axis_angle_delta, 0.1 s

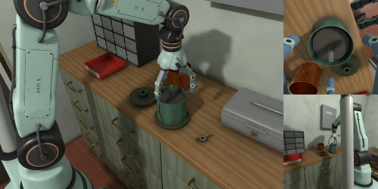R 406 -98 153, -1 0 -100, -54 84 1, 127, tips 0 -72 147, 62 35 147, -62 35 147. Base. Camera -82 -541 638, 49 62 -62, 74 -67 -8

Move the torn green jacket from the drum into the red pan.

position: 0.0 0.1 -2.9; rotation: -0.08 1.00 -0.05 0.1; gripper: 11.5; thumb: 0.0 0.8 0.0; index: -0.4 -0.2 0.0; middle: 0.4 -0.2 0.0
base: 0.0 0.0 0.0
